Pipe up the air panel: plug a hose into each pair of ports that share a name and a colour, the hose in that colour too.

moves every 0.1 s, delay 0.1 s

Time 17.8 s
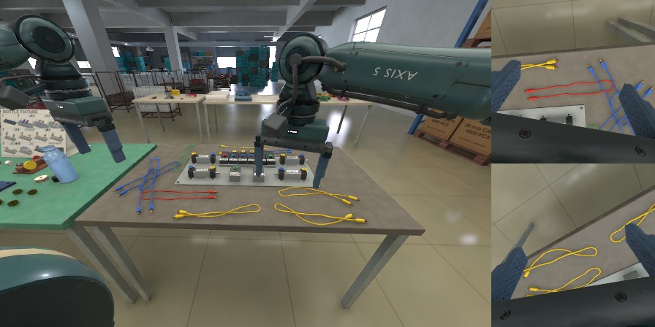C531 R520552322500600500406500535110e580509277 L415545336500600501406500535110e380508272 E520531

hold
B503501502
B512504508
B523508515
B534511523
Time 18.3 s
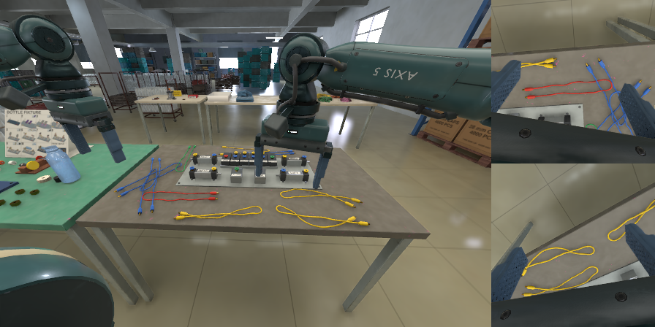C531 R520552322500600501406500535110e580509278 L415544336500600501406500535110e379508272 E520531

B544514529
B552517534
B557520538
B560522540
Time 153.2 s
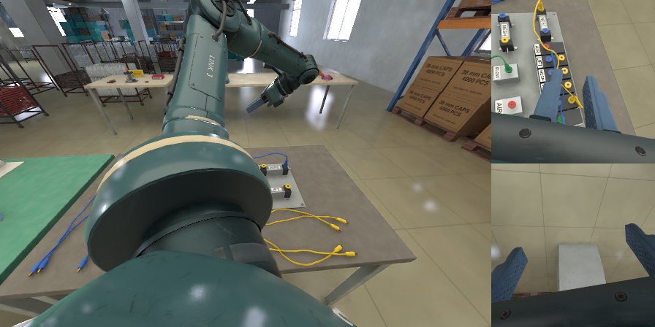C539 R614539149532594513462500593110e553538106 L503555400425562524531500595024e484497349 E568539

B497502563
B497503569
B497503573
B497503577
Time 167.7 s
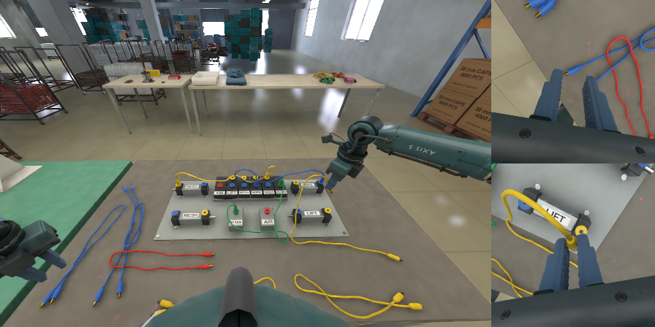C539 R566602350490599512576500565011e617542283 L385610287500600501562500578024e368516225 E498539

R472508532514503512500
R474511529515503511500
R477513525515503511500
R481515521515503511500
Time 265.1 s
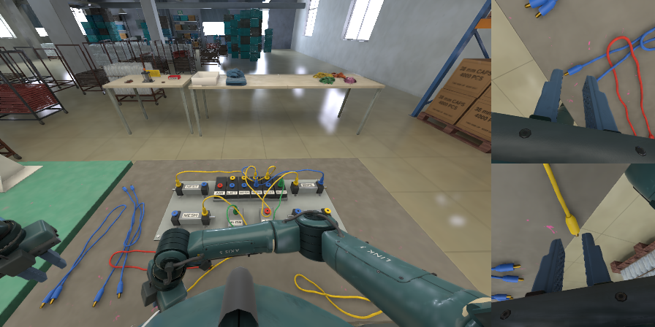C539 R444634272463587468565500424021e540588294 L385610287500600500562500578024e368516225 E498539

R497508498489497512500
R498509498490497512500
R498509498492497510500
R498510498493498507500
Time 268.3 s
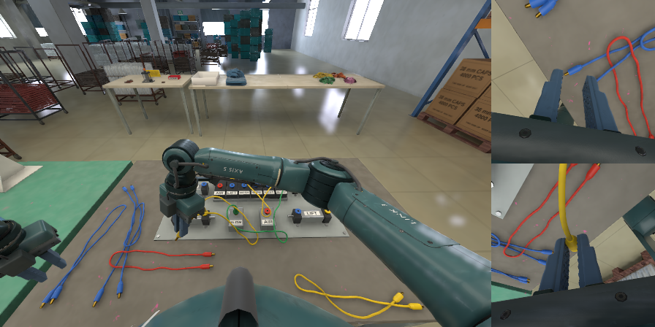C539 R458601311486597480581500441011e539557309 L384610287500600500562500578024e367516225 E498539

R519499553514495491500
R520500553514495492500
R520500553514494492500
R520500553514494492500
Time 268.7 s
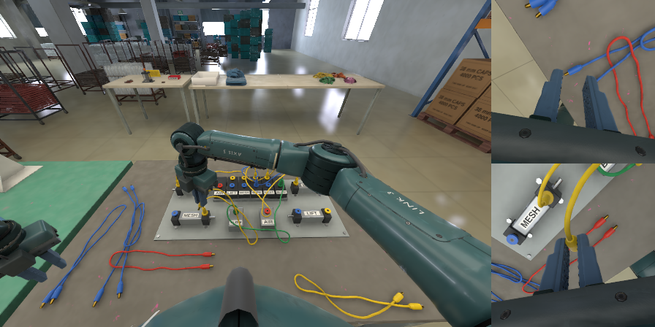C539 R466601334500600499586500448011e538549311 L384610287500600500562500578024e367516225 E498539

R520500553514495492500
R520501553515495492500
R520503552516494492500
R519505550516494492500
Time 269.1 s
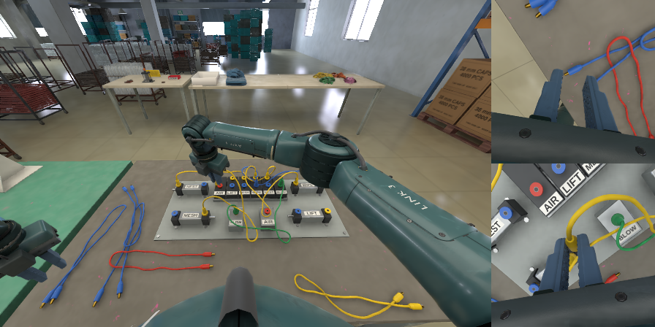C539 R475602357511597521590500456011e536545310 L384610287500600500562500578024e368516225 E498539

R517507547517494493500
R515510542517494494500
R514513537517494494500
R512515532517494494500
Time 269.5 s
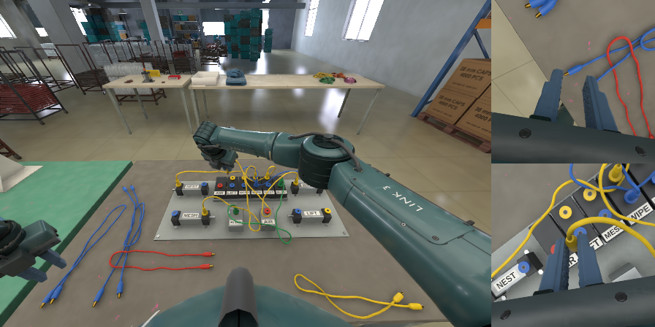C539 R482606376518587545593500463011e535547310 L384610287500600500562500578024e367516225 E498539

R509517525516494494500
R507517518515495495500
R504515511512496496500
R502513505509497497500
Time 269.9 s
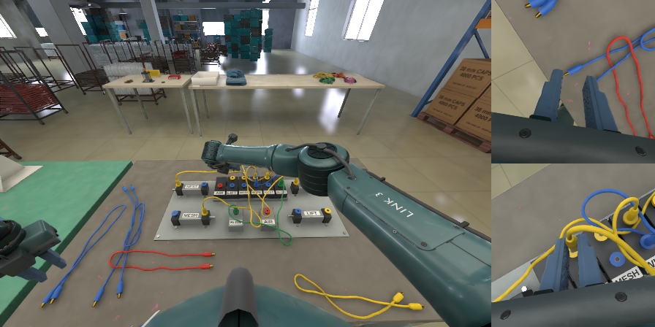C539 R486613384520574564596500470011e536551310 L384610287500600500562500578024e367516225 E498539

R500508502505498498500
hold
hold
hold
R503492500
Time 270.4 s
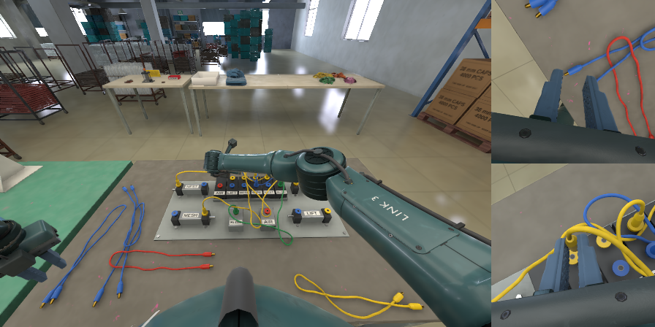C539 R486615385520570568596500472011e535553309 L384610287500600500562500578024e367516225 E498539

R508485500
R517485501
R523492501
R521507502
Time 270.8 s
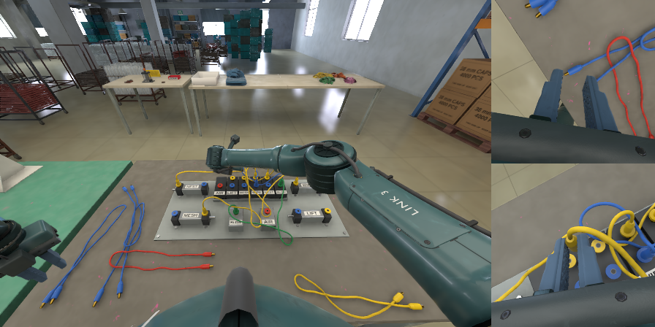C539 R491610385520570568596500472011e544549312 L385610287500600500562500578024e368516225 E498539

R515521501
R507526500
R503522501
R500518500
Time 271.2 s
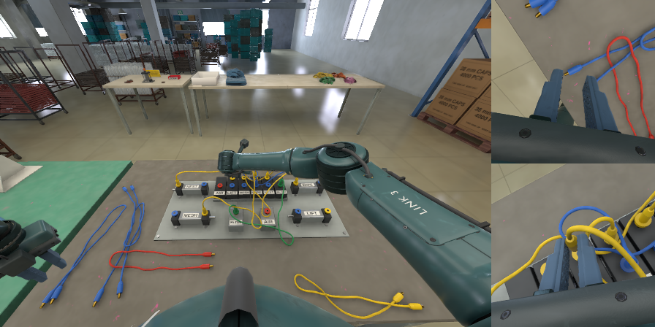C539 R496618385520571568596500472011e545553311 L385610287500600500562500578024e367516225 E498539

R500514500
R500509500
R500506500
R499505499
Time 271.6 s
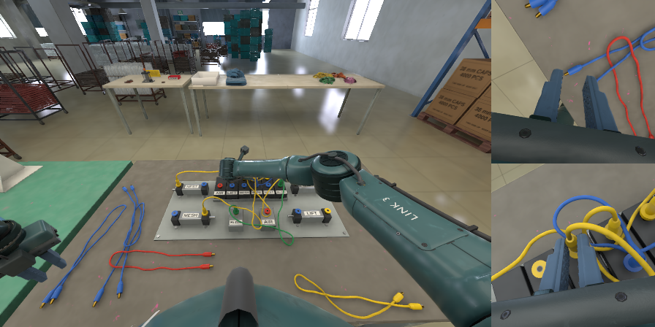C539 R496623386520570568596500472011e544556310 L384610287500600500562500578024e368516225 E498539

R499505500
R500508500
R500512500
R500513500
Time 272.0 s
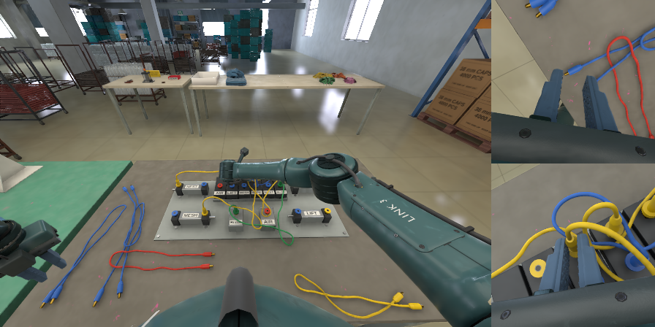C539 R496625386520570569596500472011e543558310 L384610287500600500562500578024e367516225 E498539

hold
hold
R500514500498499501500
R501519500498499502500
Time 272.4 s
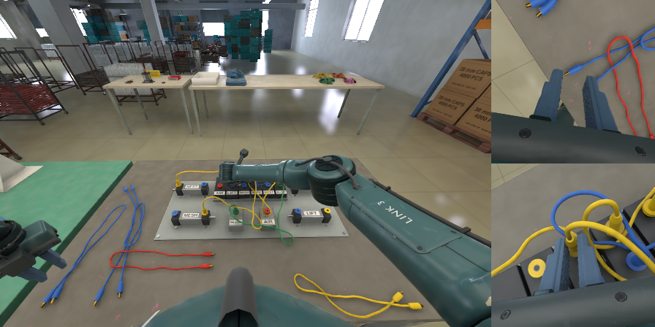C539 R496626386521569569596500472011e543558310 L384610287500600500562500578024e367516226 E498539

R501522500
R500525500
R500522500496500501500
R500521500493499502500
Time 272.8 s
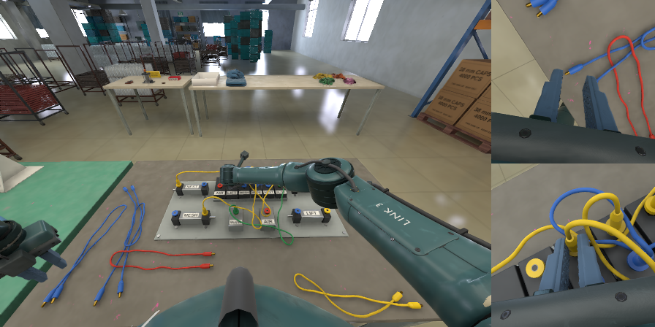C539 R496627387520568571596501472011e542560311 L384610287500600500562500578024e367516226 E498539

R500521501490499503500
R500520501490499503500
R500513500495499501500
R500506499500500500500
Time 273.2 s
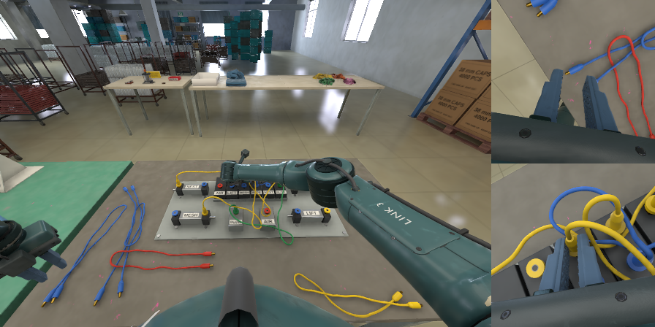C539 R496627387519571568596500472011e543559311 L384610287500600500562500578024e367516226 E498539

R500501499501500499500
R500498499501500499500
hold
R500497499
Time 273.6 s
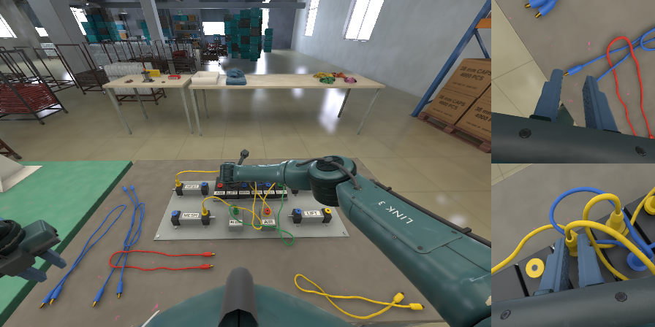C539 R496627385520570569596500472011e543558310 L385610287500600500562500578024e368516225 E498539

hold
hold
R500499499500500500500 L512502503500497499497
R500501500500500500513 L526505507499494498497
L537507510498491497500
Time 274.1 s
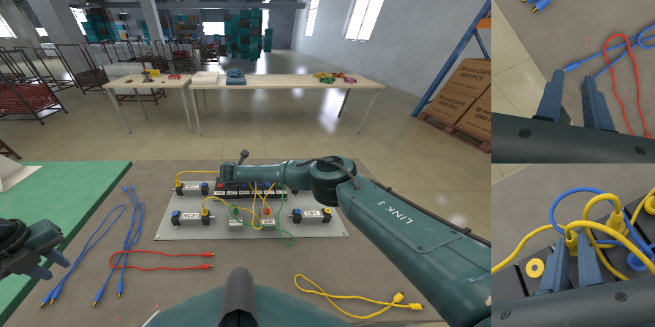C539 R496627386520570569596500472017e543559310 L390610288501600499559500581021e366520227 E498539

R500501499499500500500 L543508513497490496500
R500496497 L546508514498489496500
R499490495 L547509513498489496500
R498483492 L547508513498489496500
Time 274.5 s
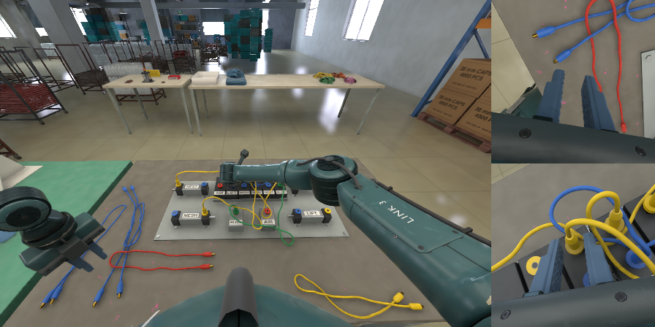C539 R496625384520570568596500472024e544557310 L409614294507600496545500589021e363541236 E498539

R498478490499500500500 L547508514498489496500
R502470492494500502500 L547508514499489497500
R509464492488500504500 L548508514499489496500
R520463487485500504500 L549508514499489495500
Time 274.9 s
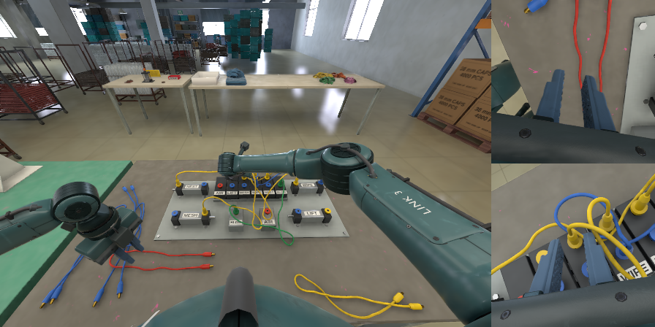C539 R497613380517577562596501472024e551549312 L430617300514599496530500596021e370566248 E498539

R530467480484500504500 L548510513499489496500
R537476475484500504500 L547512513499488496500
R541484473485500504500 L546514513500488495500
R543491472487501504500 L541517512500488495500
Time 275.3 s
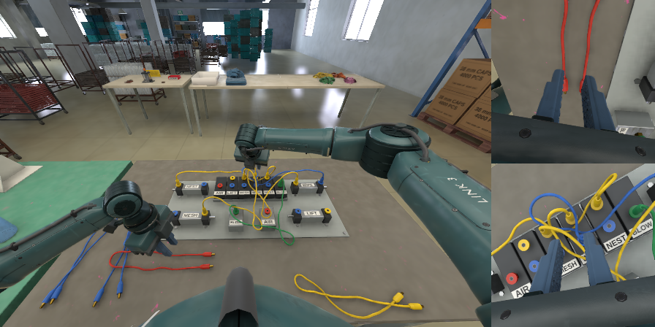C539 R512601371512589543596500473024e571541311 L450622305521598497512500599021e382582260 E498539

R544494471488501503500 L536519510500489495500
R545497471488500503500 L528518507500490496500
R544500471488500503500 L520515505500492497500
R544501471489500503500 L510509503500496498500
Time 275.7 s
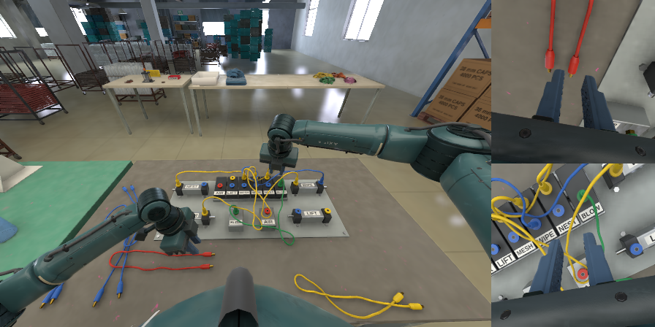C539 R531599358508596528596500473024e591540304 L463630309527596500497500600021e390590263 E498539

R545501470490500503500
R545500470490500502500e539497474
R544500471490501502500e535497472 L500500500
R544500471490501502500e533499470
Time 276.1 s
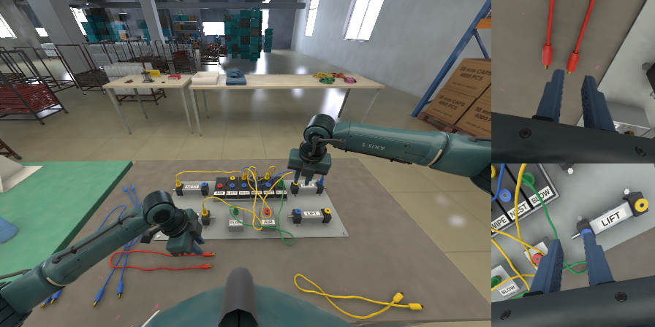C539 R550600346504599514596500472024e608540292 L464631309528596501496500600021e391591262 E498539

R544500471490500503500e531501468
R544500472491500503500e529500467
R544500471491500502500
R543499471491500502500
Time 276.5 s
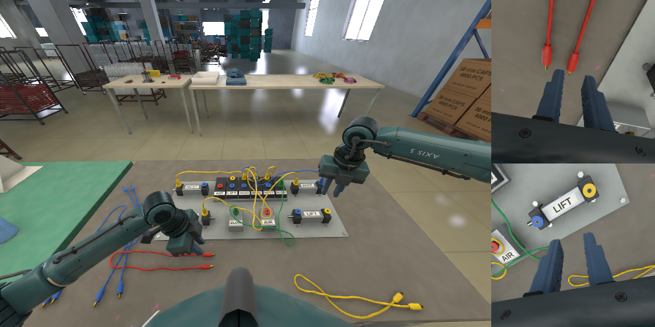C539 R570599333500600500596500472024e621540277 L464631309528596501496500600021e391591262 E498539

R543499472491500502500
R544500472490500503500
R544500471490500503500
R544499471490500502500
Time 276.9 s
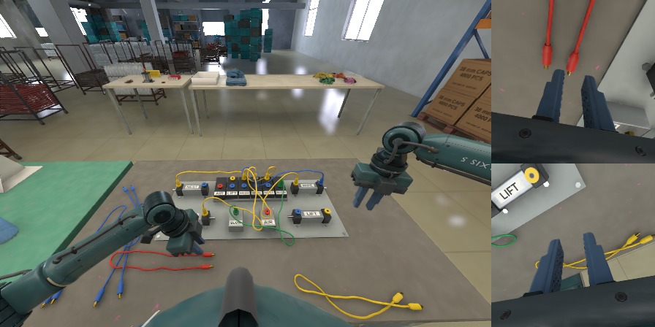C539 R589599320495599486596501472024e628540262 L464631309528596501497500600021e391591262 E498539

R543499472491500502500
R541499474491500502500
R538499475491500502500
R532499479492500502500
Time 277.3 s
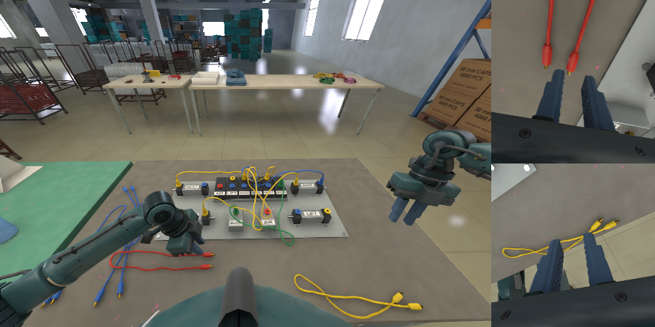C539 R607599309492596473596500472024e632540251 L464631309528596501496500600021e391591262 E498539

R524500484493500502500
R513500492
R504500498
hold
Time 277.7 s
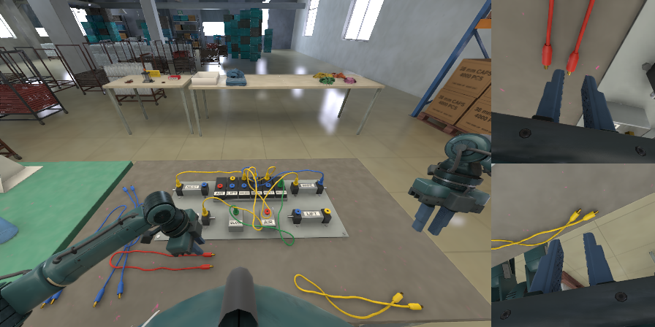C539 R613599304490594467596500472024e632540248 L464631309528596501496500600021e391591262 E498539

R500500500
hold
L500502500501500496500
L501504500501500491500
L502506499500501488500
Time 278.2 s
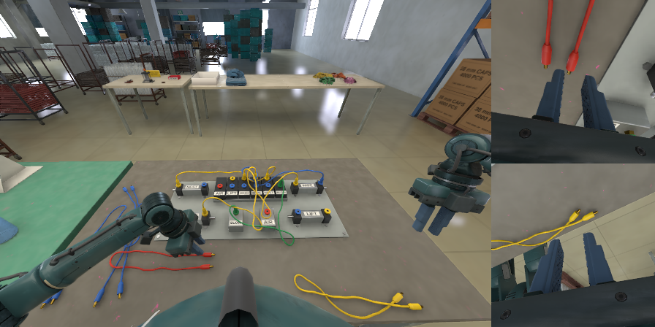C539 R613599304490594467596500472024e632540248 L464632309534594502497500600021e389591260 E498539

L503507499500501485500
L503508500500501484500
L503508500500501484500
L502508500500501484500
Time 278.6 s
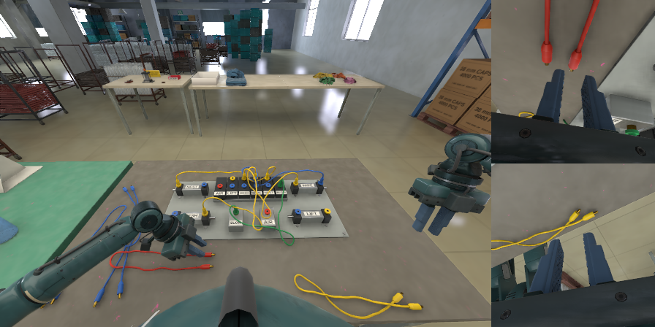C539 R613599304490594467596500472024e632540248 L465636309554584500498501600021e386591252 E498539

L502508500501500485500
L502509500501500487500
L501510499501500490500
L501511500500500495500
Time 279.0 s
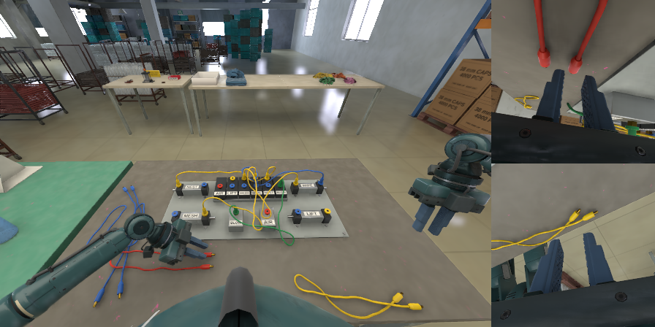C539 R613599304490594467596500472024e632540248 L466639309570572501499500600021e386592247 E498539

L501512500
L502510500
L503507499500500500500
L503504500
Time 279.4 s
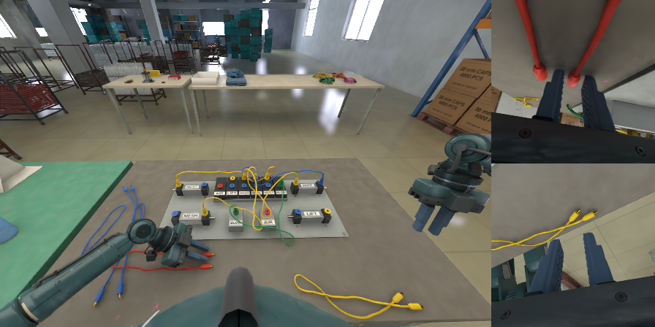C539 R613599304490594467596500472024e632540248 L467644309571571501499500600021e387594246 E498539

hold
hold
L501502500500500500479
hold
hold
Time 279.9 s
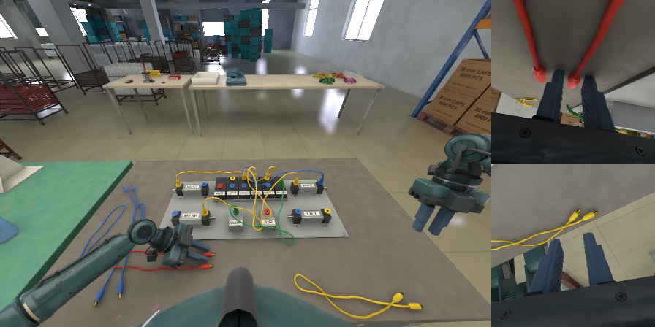C539 R613599305490594467596500472024e632540248 L467644309571571501499500600015e387594246 E498539

hold
hold
L501502499
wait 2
L501489499
L502475500
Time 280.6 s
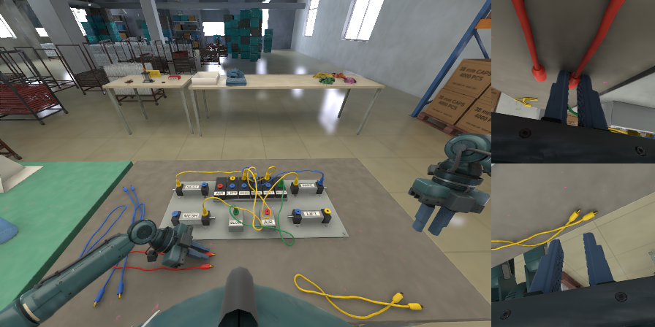C539 R613599304490594467596500472024e632540248 L467643309571571501499500600011e387594246 E498539

L503461502
L505455503500501501500
L507455504500505504500
L509459505500509508500
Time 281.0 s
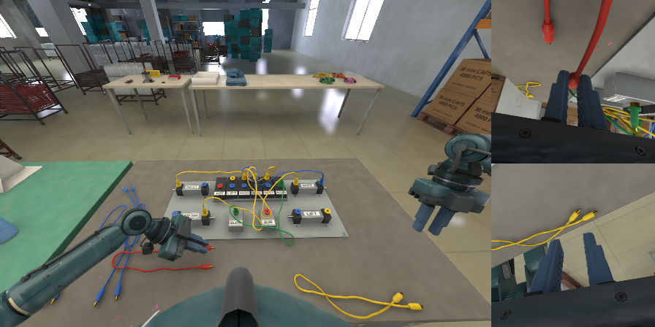C539 R613599305490594467596500472024e632540248 L469626310569572501500499600011e385589252 E498539

L511465505500512511500
L513469506501513513500
L514474507502513513500
L516478508503513512500
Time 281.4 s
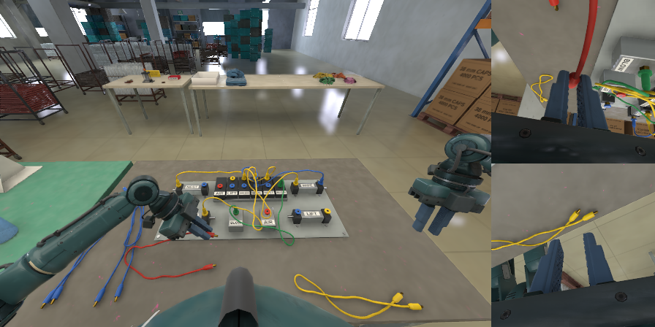C539 R613599304491594467596500472024e632540248 L474611312555583490518500598011e392587271 E498539

L517482509503513512500
L519485509504512512500
L519489509505512512500
L520491509505513512500e528482534
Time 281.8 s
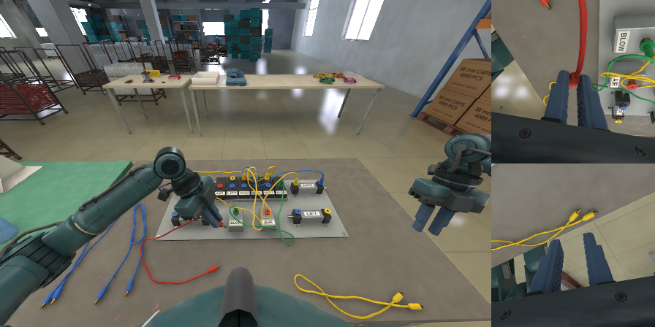C539 R613599304491594467596500472024e632540248 L481604316537592486536500593011e405582287 E498539

L521494510505513511500e526476533
L522497511506512511500e526474529
L522499511507512511500e528473525
L523500511507513510500e528472522
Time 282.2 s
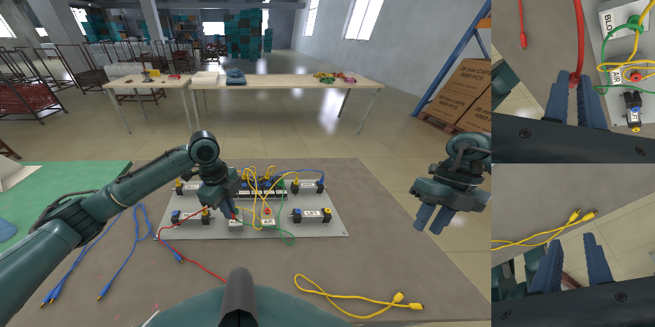C539 R613598304491594467596500472024e632540248 L491601320518598489553500585011e417570300 E498539

L523500511508513509500e529473519
L523500511509513509500e531479515
L523500511509513509500e533482512
L523500511509512509500e532480510
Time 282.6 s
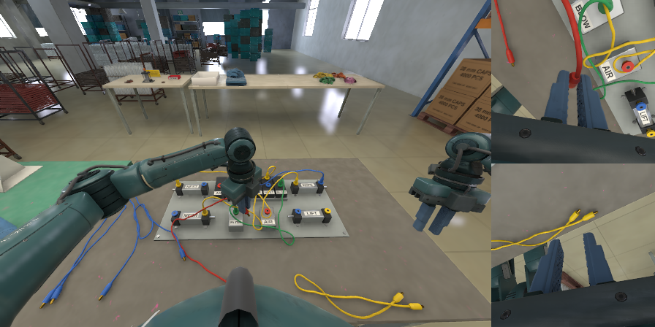C539 R613598304491594467596500472024e632540248 L501601325502600499569500572011e431560307 E498539

L522500512510512509500e531478508
L522500511510513508500e529482505
L521501511510513507500e529486503
L521503510511513507500
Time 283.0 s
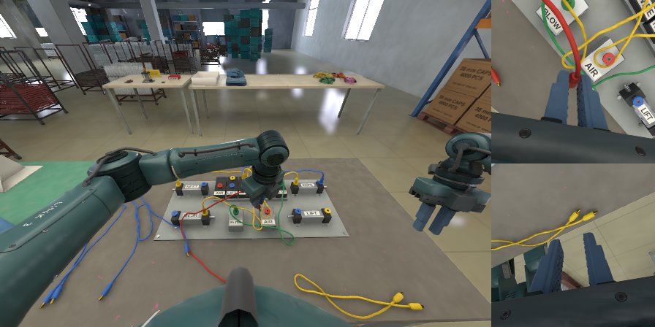C539 R613598305491594467596500472024e632540248 L511602330490598514581500558011e444552310 E498539

L520504510511513506500
L519505509511512505500
L517506508511512505500
L516507508512513505500
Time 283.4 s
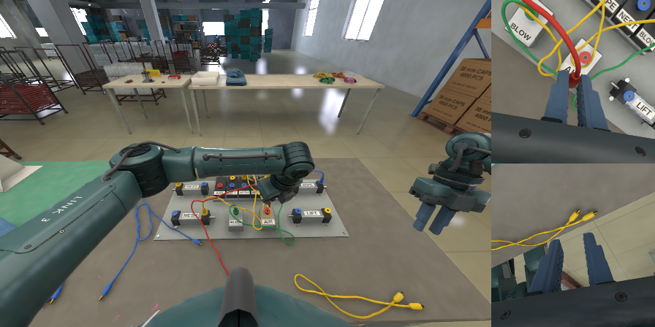C539 R613598304491594467596500472024e632540248 L519604334485593532591500542011e454550309 E498539

L515508507512513504500
L514510507512513503500
L512512505512513503500e506506498
L510513504513513503500e503508498
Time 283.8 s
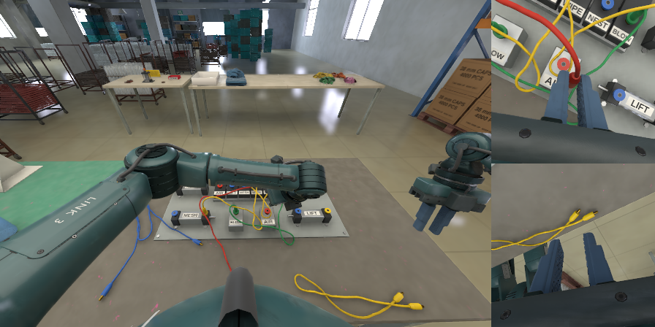C539 R613598304490594467596500472024e632540248 L525607337488585551597500523011e458551308 E498539

L508513503512512502500e502508498
L506512503511511501500e500505499
L503512502509509501500
L501510501507507500500
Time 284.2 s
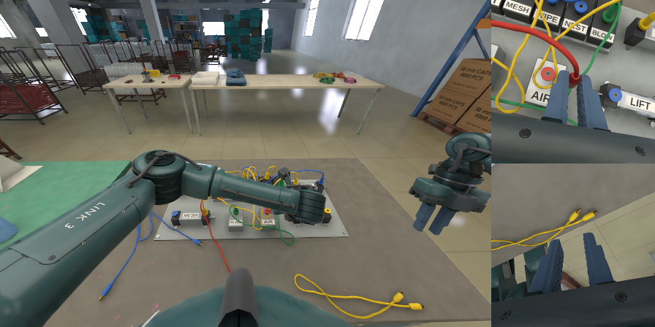C539 R613598304490594467596500472024e632540248 L529613338496574567600500506011e459553307 E498539

L500506500504504500500
L500502500
hold
hold
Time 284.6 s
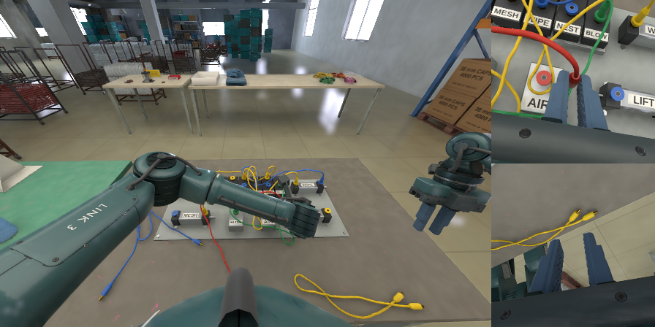C539 R613598304490594467596500472024e632540248 L529615339499571571600500501011e458554307 E498539

L497492501
L493484502
L485484505
L479491507
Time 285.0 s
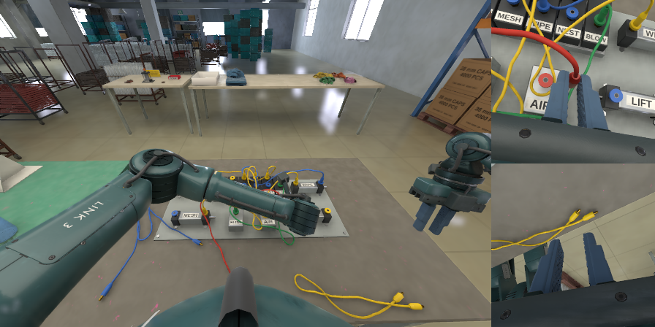C539 R613598304490594467596500472024e632540248 L527611339499571571600500501011e454551309 E498539

L481506506
L488520504
L494525501
L498522500
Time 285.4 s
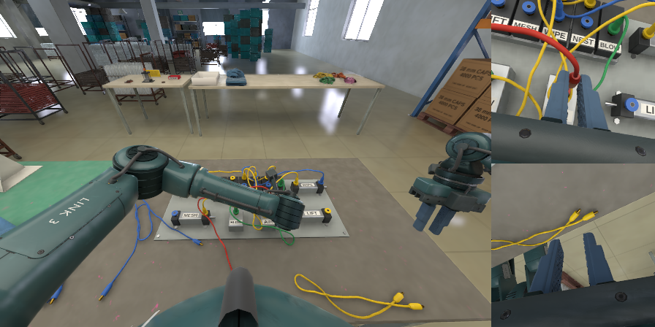C539 R613598304490594467596500472024e632540248 L520615341499571571600500501011e449553309 E498539

L500517500
L500513500
L500509500
L500506500
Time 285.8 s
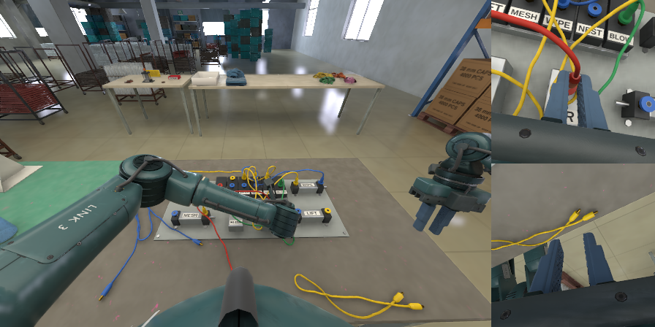C539 R613598304490594467596500472024e632540248 L520622341499571571600500501011e450557308 E498539

L500505500
L500506500
L500509500
L500513499
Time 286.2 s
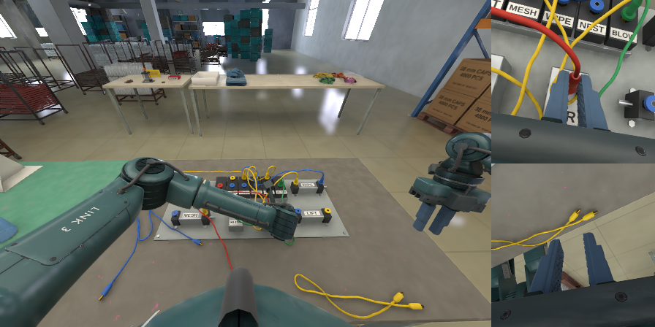C539 R613598305490594468596500472024e632540248 L520624342499570571600500501011e451558308 E498539

L500512500
L500510500
hold
hold
